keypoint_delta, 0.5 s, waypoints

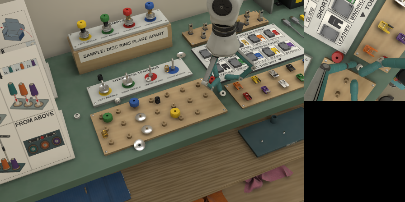R 135 728 771, 0 100 0, 36 0 -93, 8, tips 0 0 200, 14 8 146, -14 8 146. Base. Camera 732, -6 70 71, 100 9 0

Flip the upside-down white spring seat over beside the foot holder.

R504494490498500505501500496t500500500i500500500m500500500 B500500500
